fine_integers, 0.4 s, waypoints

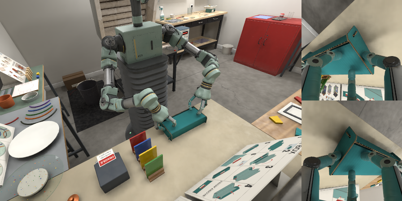R 534 -99 925, 10 41 -90, -6 91 41, 49, tips 0 -35 147, 27 16 146, -27 16 147. L 532 108 926, 12 -40 -91, 3 91 -40, 50, tips 0 35 147, 28 -17 146, -27 -16 146. Base. Camera 994 -408 1549, -71 33 -63, 47 88 -7
53371,-9913,92544,-507,29602,6418,4934,0,-3524,14713,2665,1588,14637,-2735,1614,14655,53236,10825,92555,114,29547,-6240,4975,0,3493,14682,2787,-1659,14638,-2711,-1558,14630,0,0,0

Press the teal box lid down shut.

53365,-9892,92278,-629,29378,5967,4688,0,-2795,14539,2817,1591,14681,-2692,1630,14647,53210,10794,92277,258,29304,-5803,4554,0,2833,14567,2800,-1628,14642,-2648,-1646,14669,10,-5,-3
